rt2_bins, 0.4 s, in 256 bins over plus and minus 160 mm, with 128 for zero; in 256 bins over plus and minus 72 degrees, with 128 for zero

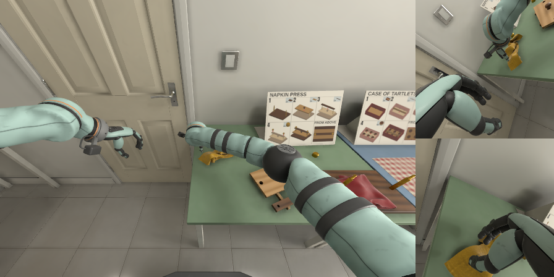R 634 18 73, 6 11 -99, 82 -57 -1, 30, tips 13 18 104, 20 61 106, 5 61 105. L 469 255 232, 0 0 -100, -87 50 0, 34, tips 13 -16 105, 20 -63 105, 6 -63 106. Base. Head 0 34. Camera 151 3 571, 74 0 -67, 0 -100 0

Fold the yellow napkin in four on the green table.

0 133 135 118 128 128 128 160 128 128 128 128 128 128 128 128 128 128 128 129 128 128 128 146 128 128 128 128 128 128 128 128 128 128 128 128 128 128
